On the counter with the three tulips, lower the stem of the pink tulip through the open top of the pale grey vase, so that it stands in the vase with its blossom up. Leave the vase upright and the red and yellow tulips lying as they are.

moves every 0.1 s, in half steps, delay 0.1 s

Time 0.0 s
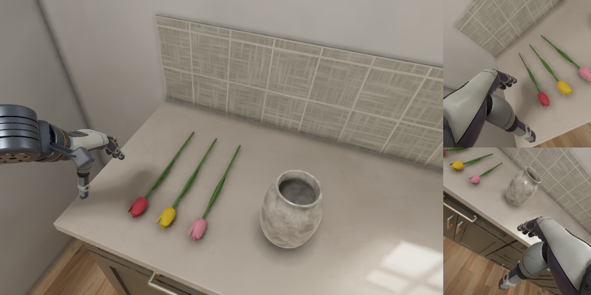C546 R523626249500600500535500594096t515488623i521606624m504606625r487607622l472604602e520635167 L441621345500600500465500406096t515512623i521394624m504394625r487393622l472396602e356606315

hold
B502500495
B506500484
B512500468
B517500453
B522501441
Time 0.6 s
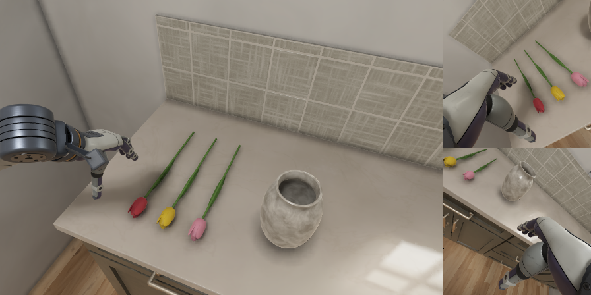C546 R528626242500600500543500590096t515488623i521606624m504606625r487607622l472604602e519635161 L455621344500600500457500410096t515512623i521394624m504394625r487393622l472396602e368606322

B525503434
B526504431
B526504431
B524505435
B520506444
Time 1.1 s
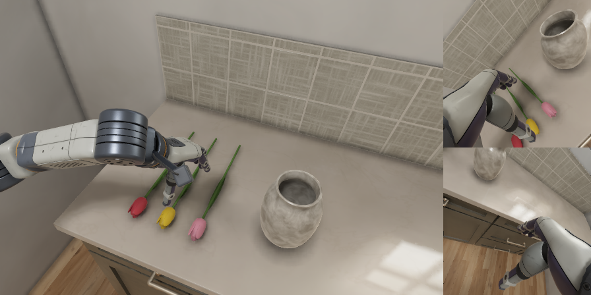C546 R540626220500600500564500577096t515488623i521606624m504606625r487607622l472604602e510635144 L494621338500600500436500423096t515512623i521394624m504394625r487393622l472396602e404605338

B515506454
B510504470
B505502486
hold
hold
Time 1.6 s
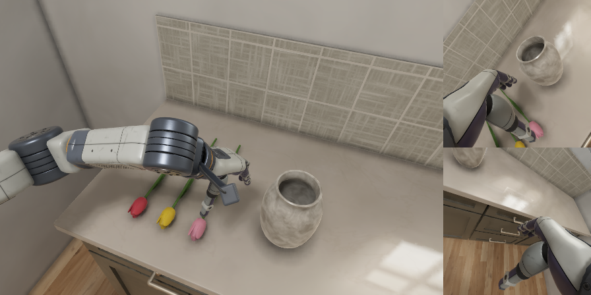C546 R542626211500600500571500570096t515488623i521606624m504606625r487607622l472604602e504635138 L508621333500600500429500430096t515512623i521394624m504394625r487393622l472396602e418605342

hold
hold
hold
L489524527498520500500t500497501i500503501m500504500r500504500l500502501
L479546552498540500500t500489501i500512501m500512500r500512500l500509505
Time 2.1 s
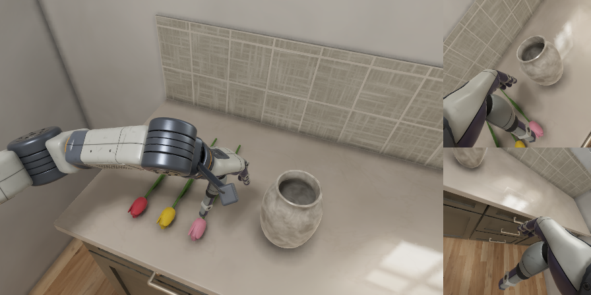C546 R542627211500600500571500570096t515488623i521606624m504606625r487607622l472604602e504635138 L507622334500600500426500433096t515511623i521395624m504395625r488394622l472396603e416606343

L470560568496550498500t500488501m500512500r500512500l500508504
L472560564496550498500t500488500i500511500m500512500r500512500l501507503
L477560558496550498500t500489500i500511500m500512500r500512500l501511503
L481558549496552498500t500488500i500512500m500512500r500512500l500512502
L482560543496552500500t500498500i500499500m500500499r500505500l499503500
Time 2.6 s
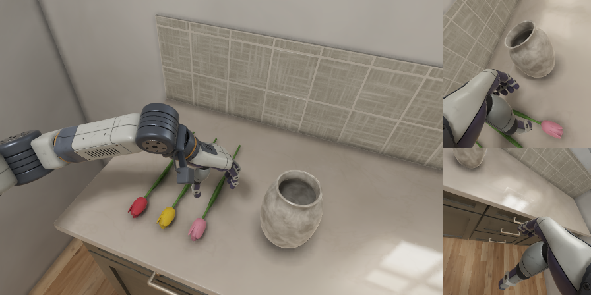C546 R542626212500600500571500570096t515488623i521606624m504606625r487607622l472604602e504635138 L501637349500600497404499470061t515492625i521416626m504415625r488415622l473415610e400615348

L484560539496550500500t500488500i500503500m500502500r500504500l499502499
L487560537496550498500t500497500i500504500m500504500r500503500
L489560529496552498500t500497500i500504500m500505501l500502500
L492558523496552498500t500499500m500501500
L495558516496552500500t501483497i500508499m500503499l500501500
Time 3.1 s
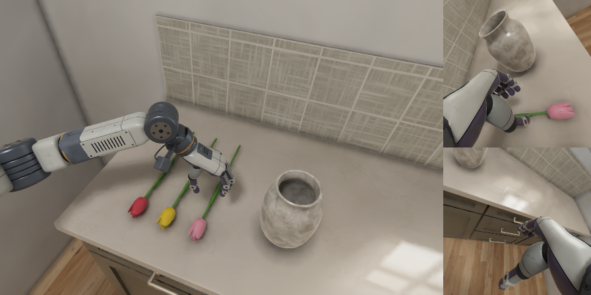C546 R542626212500600500571500570096t515488623i521606624m504606625r487607622l472604602e504635138 L498652357499600493401500514052t515486625i521419626m504419626r488420622l472417609e398620347

L495558512498550500500t500500499i500501500m500501500
L497550506498544498500t500504500i500501500m500501500
L498532504498528498500i500498500
hold
hold
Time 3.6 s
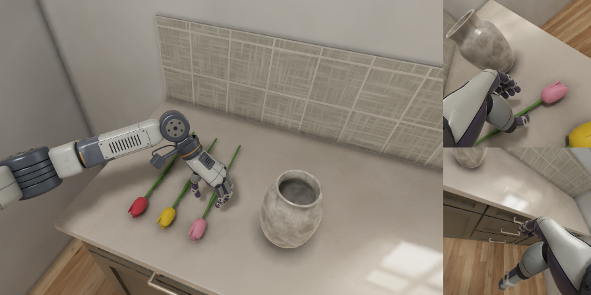C546 R542626212500600500571500570096t515488623i521606624m504606625r487607622l472604602e504635138 L497662358497600492409501542049t515485624i521421625m504420625r488420622l472418609e404622344

hold
hold
L500526500t500495500i500505500m500505500r500505500l500504500
L500548500
L500560498500500502500t500495500i500505500m500505500r500505500l500504500
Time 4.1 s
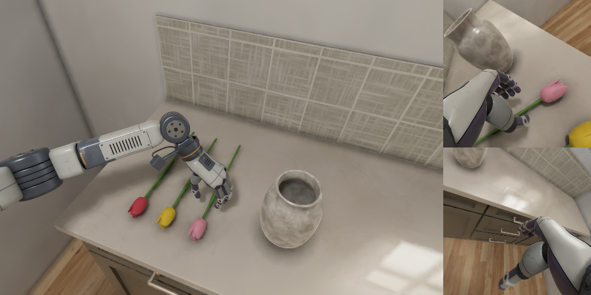C546 R542626211500600500571500570096t515488623i521606624m504606625r487607622l472604602e504635138 L497666358497600492409501542042t515482624i521425625m504424625r488423622l472421609e404623343

L500550500t500496500i500505500m500505500r500505500l500504500
L500540500t500497500i500505500m500505500r500505500l500504500
L498530500t500497500i500505500m500505500r500505500l500504500
L500518500t500496500i500505500m500505500r500505500l500505500
Li500505500m500505500r500505500l500505500
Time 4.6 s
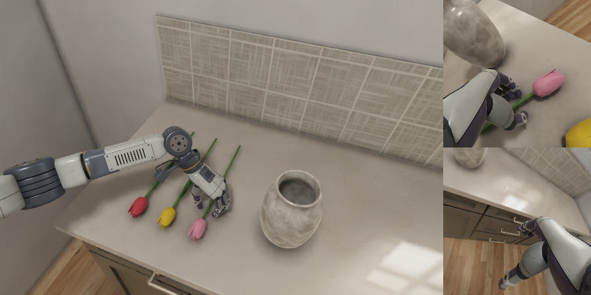C546 R542626211500600500571500570096t515488623i521606624m504606625r487607622l472604602e504635138 L497675358497600492409501542030t516477624i521432625m504431625r488431622l472428609e405627341

Lt499496500i500505500m500504500r500505500l500505500
Lt499496500i500505500m500504500r500505500l500505500
Lt500496500i500505500m500504500r500505500l500506500
Lt500496500i500505500m500504500r500505500l500506500
Lt500496500i500505500m500504500r500505500l500506500
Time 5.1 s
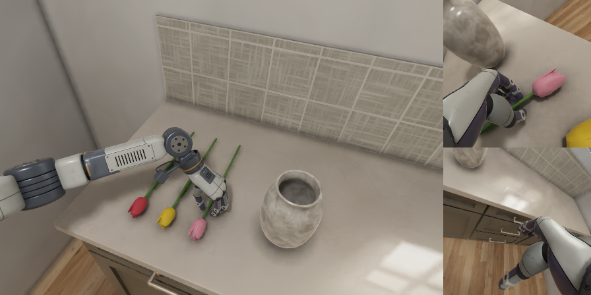C546 R542626211500600500571500570096t515488623i521606624m504606625r487607622l472604602e504635138 L497675358497600492409501542016t515470624i521441626m504438625r488440622l472437609e405627341

Lt500496500i500505500m500504500r500505500l501506500
Lt500495500i500506500m500504501r500505500l501506500
Lt500495500i500506500m500504501r500505500l500506500
Lt500495500m500504501r500505500l500505500
Lt500495500m500505500
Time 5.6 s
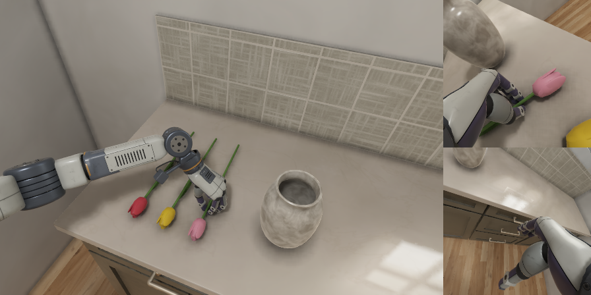C546 R542626211500600500571500570096t515488623i521606624m504606625r487607622l472604602e504635138 L498675358497600492409501542004t515465625i521448626m504443626r487447622l472446610e405627341

Lt500500499m500506500
L498494502498500500500t500500499m500506499r500501499
L502472500494498499500t500493498i500505498m500499500r500502499l500504500e497486508
L508440501490496497500t500487497i500507498m500499499e501474512
L512412499484494495500t501482495i499508497m500501499e507466515
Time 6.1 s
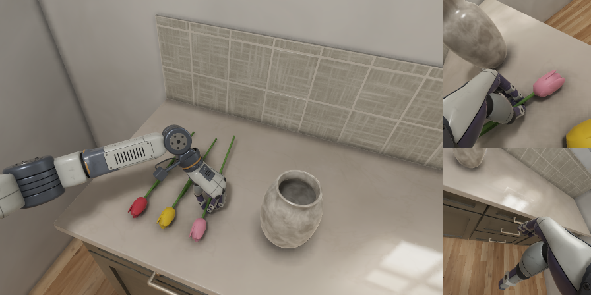C546 R542626212500600500571500570096t515488623i521606624m504606625r487607622l472604602e504635138 L498670358498599489409503541000t515463624i522449626m504447625r487449621l472450610e405624342

L516390497480494494500i499509497r500501499l501502499
L518372496476492494500t501486495i498511496m500502499r500502499
L523362494475492492500i499512495
L523360494473490491500
L525360494471490491500
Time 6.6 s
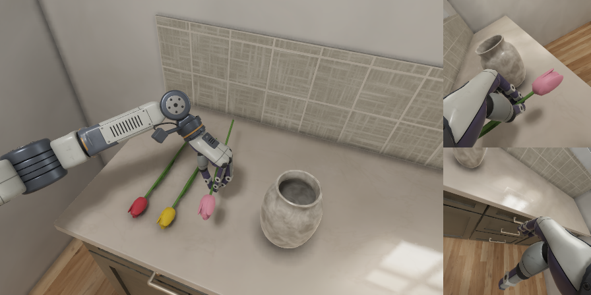C546 R542626212500600500571500570096t515488623i521606624m504606625r487607622l472604602e504635138 L503639356505595470407516533000t516461624i522449626m504449624r487450621l472451609e409614345

L525360492469490491500
L527362490469490491500e532440499
L529364491467490491500e529438495
L529364491465490489500
L529366489465488489500
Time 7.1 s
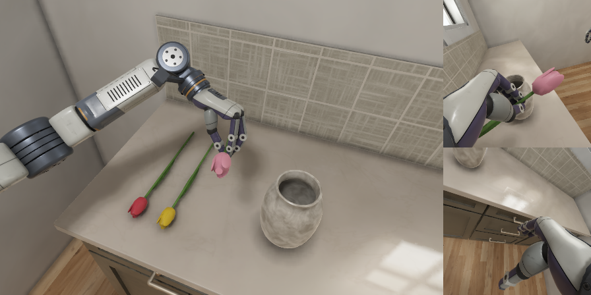C546 R542626211500600500571500570096t515488623i521606624m504606625r487607622l472604602e504635138 L511601353517581443407532516000t516461624i522450626m504449624r487450621l473451609e417599344

L531366487463486489500
L533366487459486488500
L533372487455486486500
L533380489451484485500
L531394491451484485500
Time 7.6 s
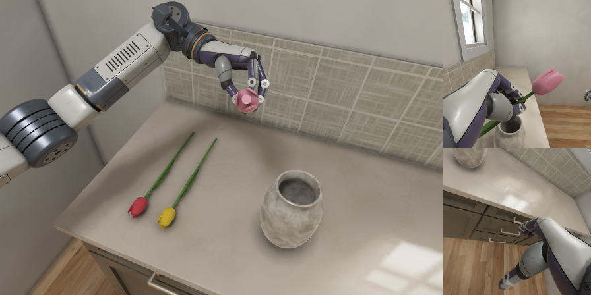C546 R542626211500600500571500570096t515488623i521606624m504606625r487607622l472604602e504635138 L519571349531556423410542494000t516461624i522450626m504449624r487450621l473451609e424588340

L529408493451484483500e504506496
L526426496451482483500
L522442498449482485500t499486495i498510496r501502499
L518458502449484485500
L514474505449484483500
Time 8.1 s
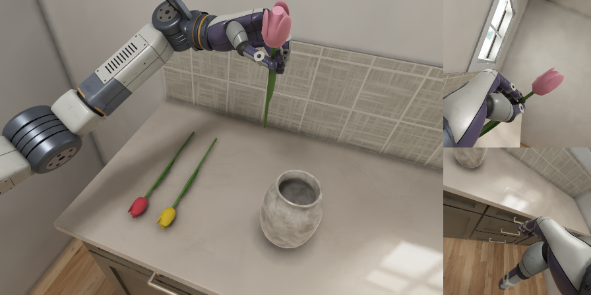C546 R542626211500600500571500570096t515488623i521606624m504606625r487607622l472604602e504635138 L525551348548516413418544463000t516461624i522449626m504448624r488450621l473451609e424595340

L509490509451482483500
L503504512451482485500
L497516516449484485500
L492530519449484483500
L492530517459488486500
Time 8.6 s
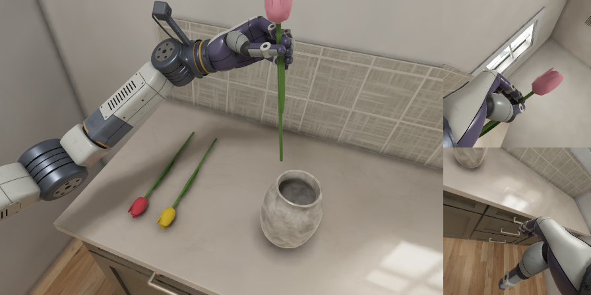C546 R542626212500600500571500570096t515488623i521606624m504606625r487607622l472604602e504635138 L526551351559474424431532435000t516461624i522449626m504448624r488450621l473451609e421616337

L497518510
L500504502494498497500
hold
L500500498500500500500
L502504498
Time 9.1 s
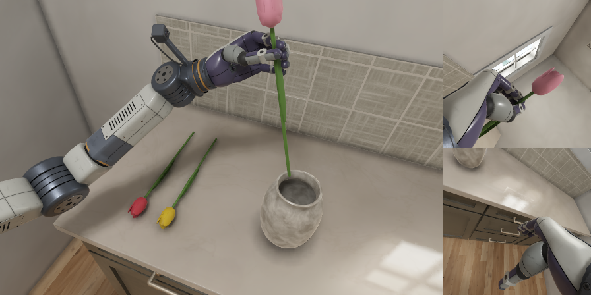C546 R542626211500600500571500570096t515488623i521606624m504606625r487607622l472604602e504635138 L526553353560465428434528431000t515461624i522449626m504448624r488450621l473451609e421621335

L517518492498500498500
L530538485496500496500
L527562486495500493500
L516582495e509546463
L506596501496500496500e501548466
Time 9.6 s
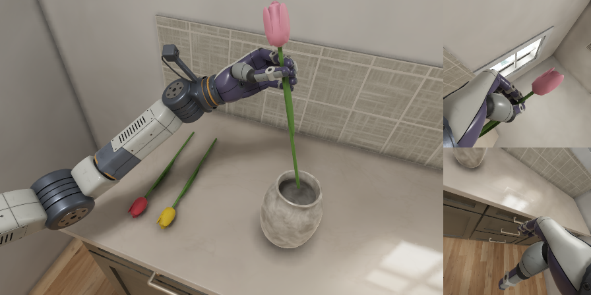C546 R542627211500600500571500570096t515488623i521606624m504606625r487607622l472604602e504635138 L531566351559461429435528430000t515461624i522449626m504448624r488450621l473451609e425628328

L504598502
L506598499498500498500
L510596497
L512598495
L511594495
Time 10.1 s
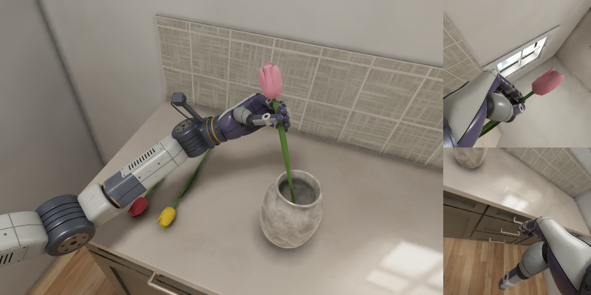C546 R542627211500600500571500570096t515488623i521606624m504606625r487607622l472604602e504635138 L532590350558459430435528429000t515461624i522449626m504448624r488450621l473451609e426637320

L508584497500500498500
L508572497t500487496l501501500e505506490
L508556497e500502500
L506546499e498500504
L504534498e500498500
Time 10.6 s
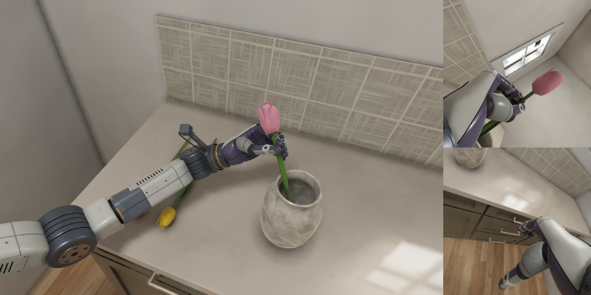C546 R542626212500600500571500570096t515488623i521606624m504606625r487607622l472604602e504635138 L534605350558459430435529429000t515461624i522449626m504448624r488450621l473451609e427639317

L502526498e500498502
L500514498
hold
hold
hold
L500500502t500493498i499505498r500501500
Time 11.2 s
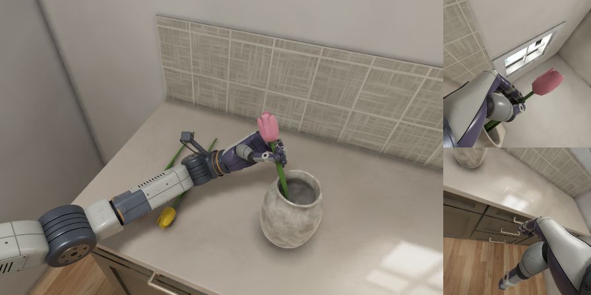C546 R542626211500600500571500570096t515488623i521606624m504606625r487607622l472604602e504635138 L534608350558459430435529429000t516461624i522449626m504448624r488450621l473451609e426639317

L498500504t499500500i500501500r500501500
L497500506t500502500i500498500m500498500r500498500l500498500
L497498506t500504500i500494501m500495500r500495500l501498500
L495498508t500509499i501487499m500489500r500487500l500486500
L491496509t500523498i500472497m500478501r500478500l499473500
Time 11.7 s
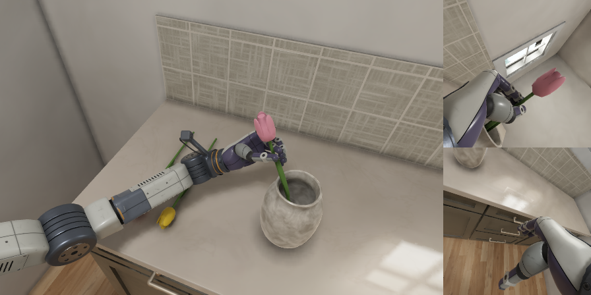C546 R542626211500600500571500570096t515488623i521606624m504606625r487607622l472604602e504635138 L534608351558459430435529429008t515467625i522444627m504443624r488443621l473447609e426638318

L484496519t500518499i499477498r500483500
L475494528t500510500i499487499m500488501r500489500l501488500
L466492543i499498501r500494500l500494499
L455488552
L448486564m500499500
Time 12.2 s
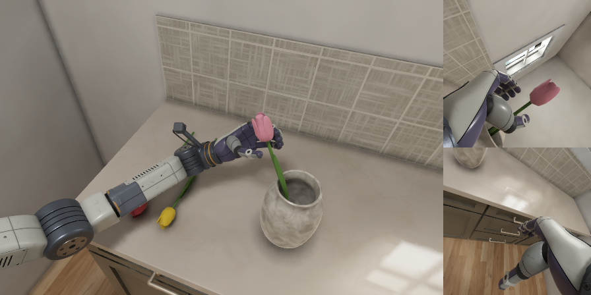C546 R542626211500600500571500570096t515488623i521606624m504606625r487607622l472604602e504635138 L527606359558459430435529429045t515484624i521423625m504424625r487423622l473422609e423638322

L444486567
L446486563
L455488554
L473492534
hold
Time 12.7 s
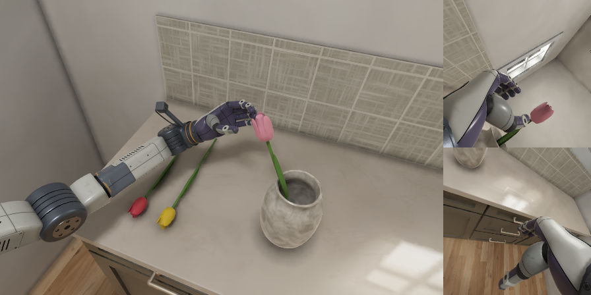C546 R542626212500600500571500570096t515488623i521606624m504606625r487607622l472604602e504635138 L515603373558459430435529429045t515484624i521423625m504423625r488423622l472421609e418634329

hold
hold
hold
hold
hold
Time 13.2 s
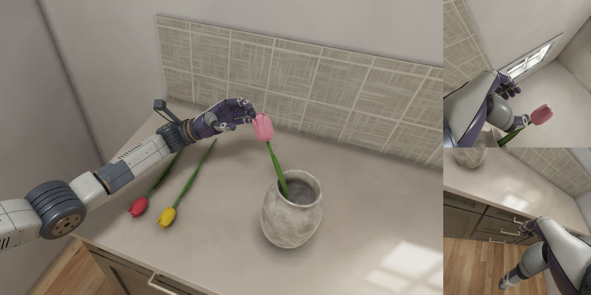C546 R542626211500600500571500570096t515488623i521606624m504606625r487607622l472604602e504635138 L515603373558459430435529429045t515484624i521423625m504423625r488423622l472421609e417634329

hold
L500500500
hold
hold
hold
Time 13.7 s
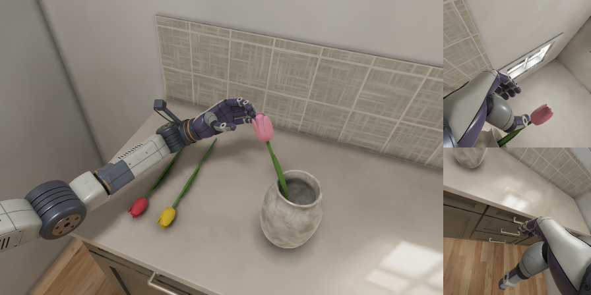C546 R542626211500600500571500570096t515488623i521606624m504606625r487607622l472604602e504635138 L515603373558459430435529429045t515484624i521423625m504423625r488423622l472421609e417634329

done
